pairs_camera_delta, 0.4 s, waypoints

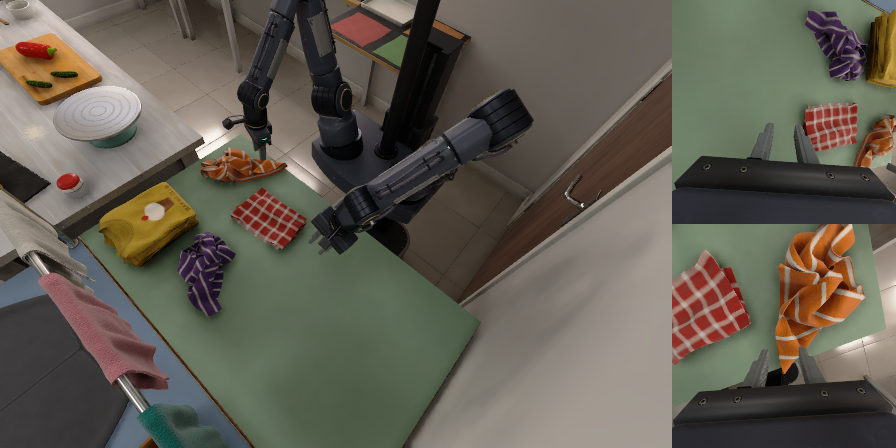R -262 -246 1098, -12 54 83, -51 -75 42, 41. L -50 57 870, -49 44 76, -66 -75 1, 29. Base. Camera 1747, 7 -51 -86

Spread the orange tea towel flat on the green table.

R: position x=+29 y=-3 z=+26 rotation rx=+0.8 ry=+8.3 rz=+8.5 grip=+3 | base forward=+0 left=+0 turn_left=+0.0
